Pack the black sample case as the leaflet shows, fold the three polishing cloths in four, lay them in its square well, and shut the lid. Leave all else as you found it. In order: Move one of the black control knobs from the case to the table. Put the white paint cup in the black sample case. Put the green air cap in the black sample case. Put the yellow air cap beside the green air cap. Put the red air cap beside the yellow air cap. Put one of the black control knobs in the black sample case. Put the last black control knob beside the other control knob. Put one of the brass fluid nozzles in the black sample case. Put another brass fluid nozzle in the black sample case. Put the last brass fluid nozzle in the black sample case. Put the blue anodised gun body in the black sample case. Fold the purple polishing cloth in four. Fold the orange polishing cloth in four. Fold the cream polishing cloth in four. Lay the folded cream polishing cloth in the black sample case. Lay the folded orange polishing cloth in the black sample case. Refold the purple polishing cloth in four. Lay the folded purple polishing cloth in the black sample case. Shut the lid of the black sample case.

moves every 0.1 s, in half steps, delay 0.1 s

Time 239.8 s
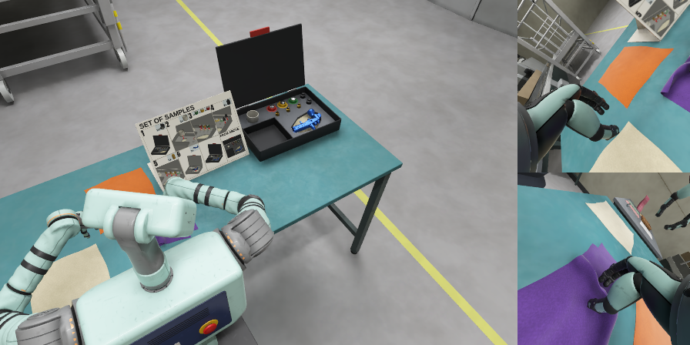C548 R405790438500600500413500451034t512516605i517562606m504563605e492744427 L354757415500600500539500408031t512482604i518438605m503438605e332736329

Rt500498500i501505500m500504500
R501498497t501495500i501507500m500506500
hold
Rt501496500i500505499m500504500
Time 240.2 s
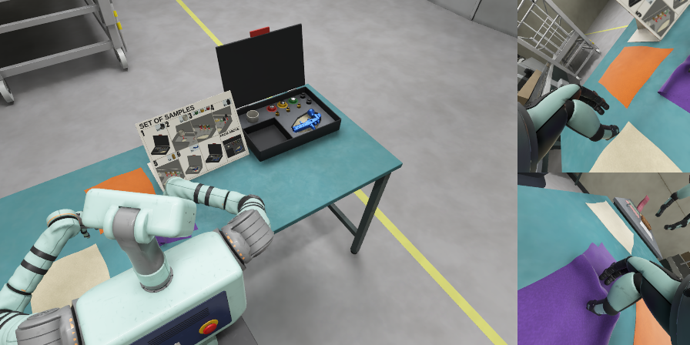C548 R405790438500600500413500451044t513512604i518569606m503569605e492744427 L354757415500600500539500408031t512482604i518438605m503438605e332736329

Rt500494500i500506499m500505500
Rt500494500
Ri500499500
Rt500499500m501502500
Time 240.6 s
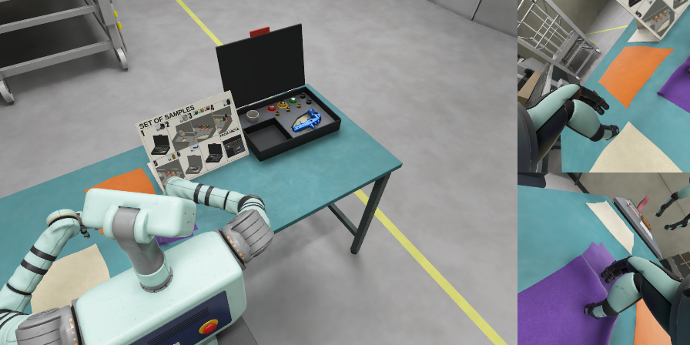C548 R405791438500600500413500451055t513506604i518575605m503573605e493744427 L354757415500600500539500408031t512482604i518438605m503438605e332736329

Rt500506500i499495501m500499500
Rt500514499i499492500m500496500
Rt501520498i499489500m500493500
Ri500490499m500493500
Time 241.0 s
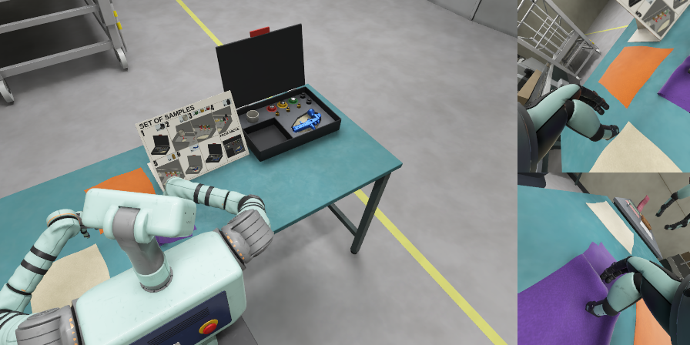C548 R405790438500600500413500451047t513511604i517569605m503572605e492744427 L354757415500600500539500408031t512482604i518438605m503438605e332736329

Rt500508499i500493499m500493500
Rt499501500m500494500
Rt499498501i500499500
hold
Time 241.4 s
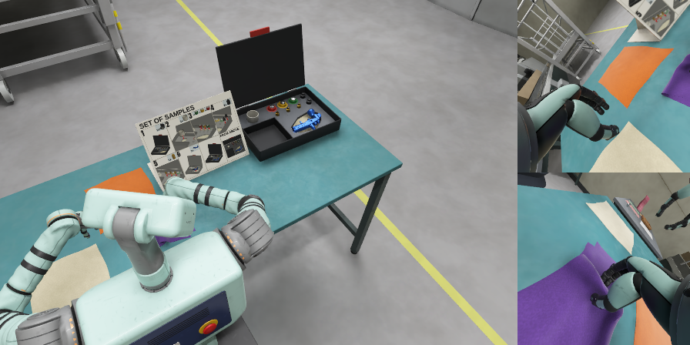C548 R405791438500600500413500451024t513525603i517559604m503563605e492744427 L354757415500600500539500408031t512482604i518438605m503438605e332736329

Rt500498501m500498500
hold
Rt500498500 Li500501500
R502486499 L504500501
R502472499 L508502504m500501500
R499464498t500492501i501506501m500504501 L508502506
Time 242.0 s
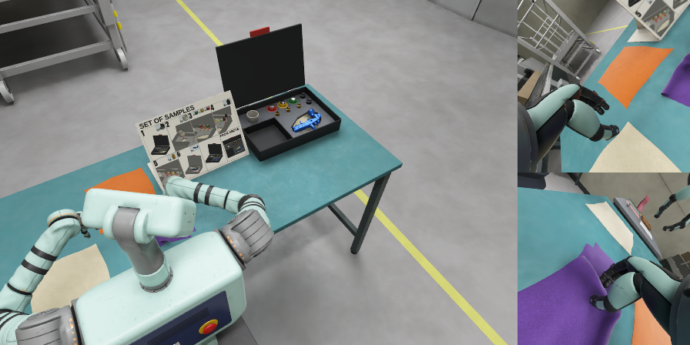C548 R405789438500600500413500451025t513522604i517559604m503560605e493743428 L354757415500600500539500408031t512482604i518439605m503438605e332736329

R499464498t500487501i501511501m500510501 L508502506
R502466499 L508502506
R504468501500502500500t500499500i500499500m500500499 L510504505
R506474504498512501500t500498500i500501500m500501500 L513506506
